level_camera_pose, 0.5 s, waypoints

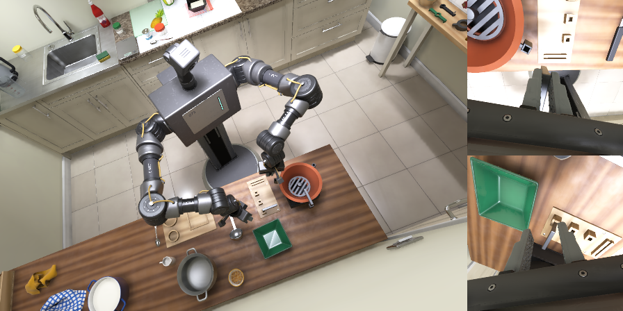R -145 1161 214, 28 96 -5, -77 26 59, 36. L -24 1093 399, -11 99 0, -99 -11 -13, 11. Base. Camera 1348, -16 89 42, 98 18 0
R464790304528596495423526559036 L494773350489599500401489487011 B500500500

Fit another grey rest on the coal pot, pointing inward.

R480799316532594510464502593036 L511772355498600506435503424000
